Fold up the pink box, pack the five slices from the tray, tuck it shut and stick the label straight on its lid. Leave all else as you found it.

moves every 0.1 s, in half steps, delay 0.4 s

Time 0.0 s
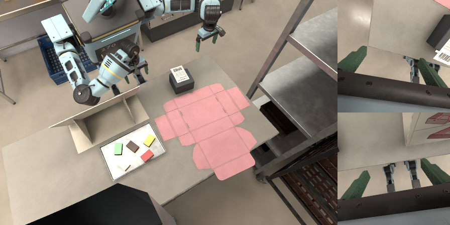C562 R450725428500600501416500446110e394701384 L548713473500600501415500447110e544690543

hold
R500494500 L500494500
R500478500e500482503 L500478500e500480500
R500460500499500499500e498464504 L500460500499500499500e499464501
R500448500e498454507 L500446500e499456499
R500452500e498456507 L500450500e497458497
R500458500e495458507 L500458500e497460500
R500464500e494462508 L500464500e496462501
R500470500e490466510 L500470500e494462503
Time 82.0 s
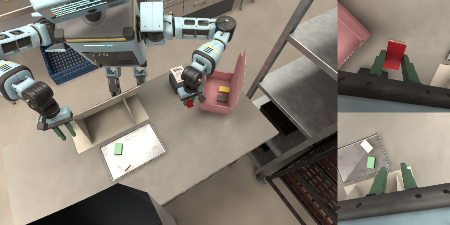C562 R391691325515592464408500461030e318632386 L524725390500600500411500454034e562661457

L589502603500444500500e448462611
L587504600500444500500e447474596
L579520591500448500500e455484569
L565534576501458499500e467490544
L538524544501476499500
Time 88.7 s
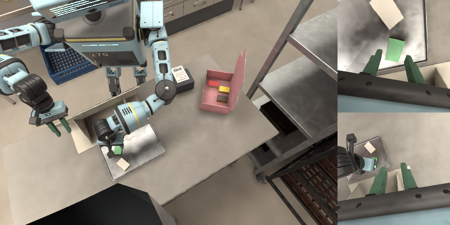C562 R391681325515592464408500461030e318629387 L426745332500600501400500498049e490688375

L500500500
L500500500500500500497
hold
L500500500500500500497
hold
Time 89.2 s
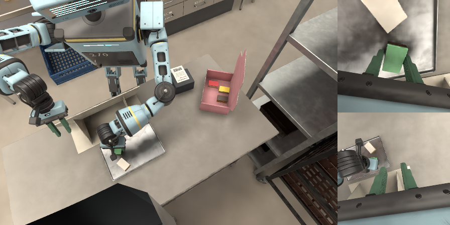C562 R391681325515592464408500461030e318629387 L426752332500600500400500498043e489691376

hold
L500500500500500500497
hold
hold
hold
hold
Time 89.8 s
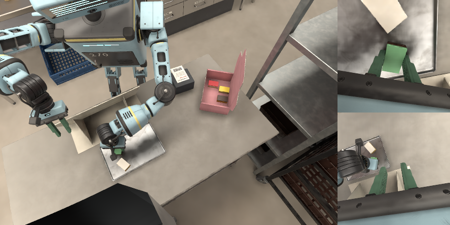C562 R391681325515592464408500461030e318629387 L426752332500600500400500498036e489691376

L524462514500492500500
L551428529500480500500
L585434544500468500500e598476518
L605464558501460499500e616488534
L616476564500456500500
L618480565500456500500
L616476564501456499500
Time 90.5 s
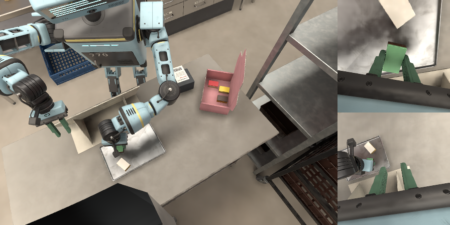C562 R391681325515592464408500461030e318629387 L433743336500600500401500489035e502687378

L618478565503454500500
L619478564501454501500e603474588
L619478564503456500500e597466596
L616478564501456499500
L615478565501454499500
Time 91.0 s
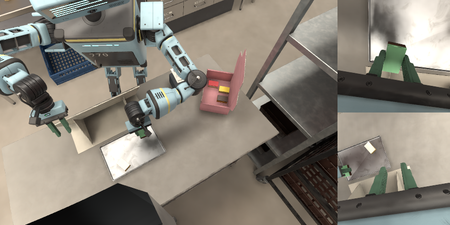C562 R391681325515592464408500461030e318629387 L464736352500600500413500451035e533686395

L618478565500454500500
L619476564500456500500
L616478564500456500500
L614480564501458499500
L615484565503466500500
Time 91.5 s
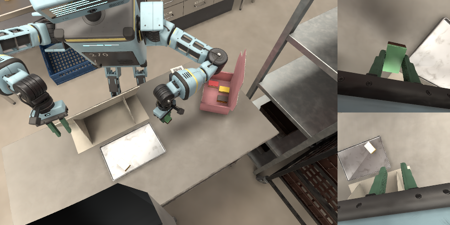C562 R391681325515592464408500461030e318629387 L495730369500600500440500420035e555676424

L616490567501476501500
L618500565500486500500e493446616
L615508565e485458598
L604524559e484468574
L587536550e487478550
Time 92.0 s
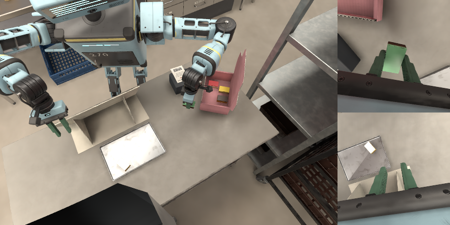C562 R391681325515592464408500461030e318629387 L529725389499600500475500403035e562659458

L551528529e492486524
Le497494506
hold
hold
hold
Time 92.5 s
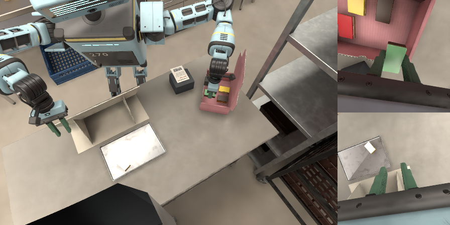C562 R391681325515592464408500461030e318629387 L553731402499600500477500403035e558651476

hold
L499538499
L497576497
L499584499
L500570500
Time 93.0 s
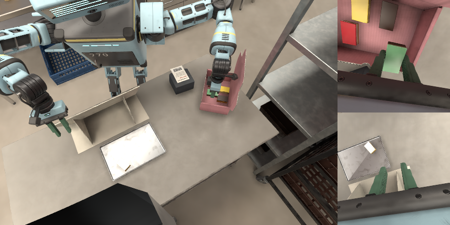C562 R391681325515592464408500461030e318629387 L553731402500600500477500403035e558651475

L500548500
L499530501
L500512500
hold
hold
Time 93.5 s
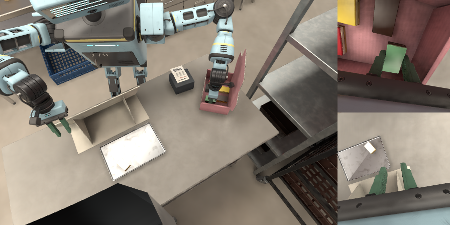C562 R391681325515592464408500461030e318629387 L553750402500600500477500403035e560654468

hold
L500500500500500500512
hold
hold
hold
L500472500
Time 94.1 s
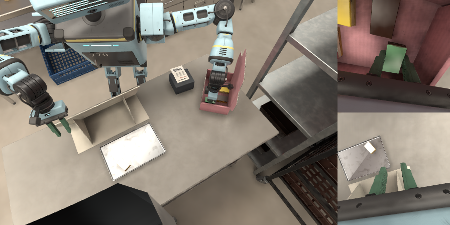C562 R391681325515592464408500461030e318629387 L553751402500600500477500403046e560655467

L500420500e492484535
L488386492e491488541
L470386479
L445412458
L419450439
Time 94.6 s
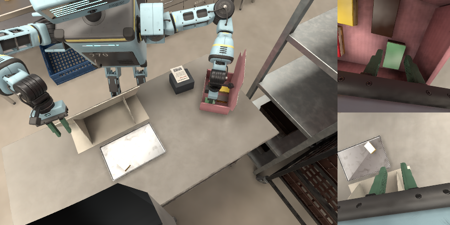C562 R391681325515592464408500461030e318629387 L553740402500600500477500403047e560653471

L402476424500500500503
L398484420
L396484419500500500503
L397484421
L397484421
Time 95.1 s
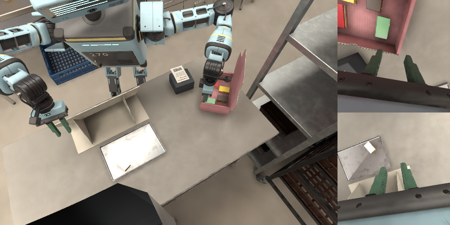C562 R391681325515592464408500461030e318629387 L537723390500600500477500403048e561657462

L397482421
L397484421500500503503e451532371
L398488422
L398494422500506500500
L400502421500514500500
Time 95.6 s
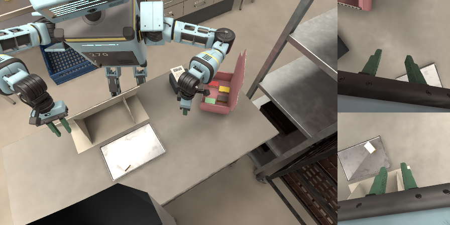C562 R391681325515592464408500461030e318629387 L506718366500600500477500403054e557672428

L400512421500520500500
L400516421499522499500
L400518421497522500500
L400518421499522501500
L400518421499522501500e395496436
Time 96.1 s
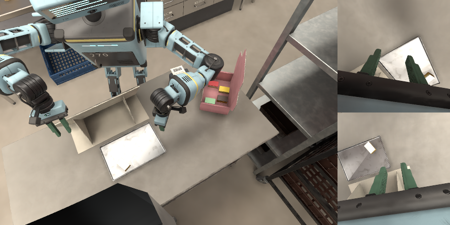C562 R391681325515592464408500461030e318629387 L479719345500600501467501406054e538678398

L400518418499522501500e388488443
L403518421497522500500
L407520426497522500500
L418530432497518500500
L440562450499514501500
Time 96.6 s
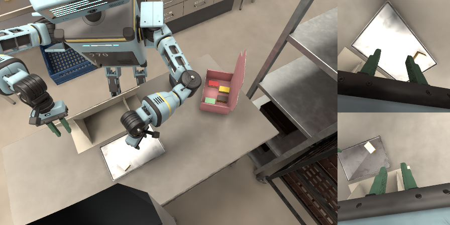C562 R391681325515592464408500461030e318629387 L452723324500600501449501414054e510678379

L464578467499510501500
L488552484
L499516493497500500500
hold
hold
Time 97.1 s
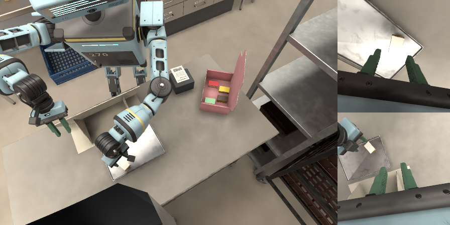C562 R391681325515592464408500461030e318629387 L435736311500600501438501422054e481680373

hold
hold
hold
hold
L498530504500498500497
L497558508500498500496
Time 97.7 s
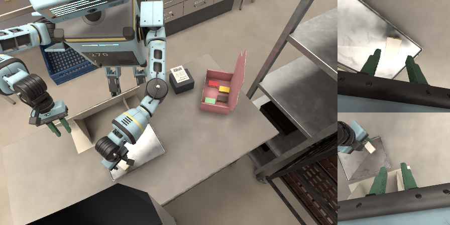C562 R391681325515592464408500461030e318629387 L435737310500600500438500422054e480680373

L498560507
L499544501500500500497
L499534501
L499526501500500500497
L500516500
L500506500
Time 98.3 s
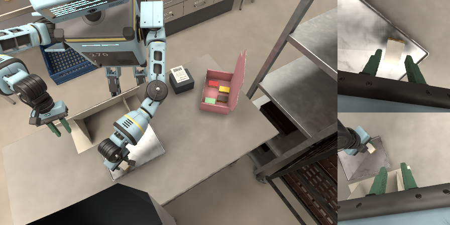C562 R391681325515592464408500461030e318629387 L435747311500600500439500421047e479686374

hold
L500498500500500500497
L500500500500500500496
L500500500
L500500500500500500497
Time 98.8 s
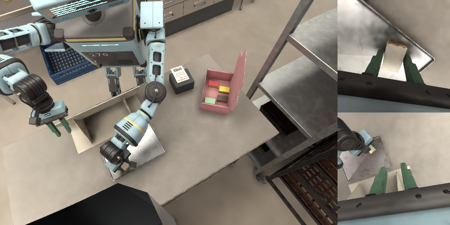C562 R391681325515592464408500461030e318629387 L435751311500600500439500421044e478688375

hold
hold
L500500500500500500497
hold
hold
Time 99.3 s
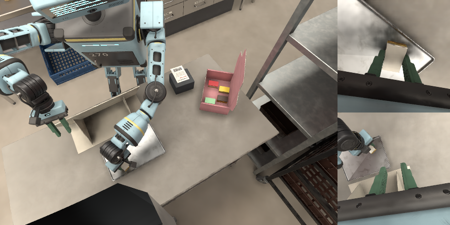C562 R391681325515592464408500461030e318629387 L435751311500600500439500421037e478688375

hold
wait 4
L518464519e552486498
L541430538e598478500
L569434556e623486515
L585464571500500500500e628500529
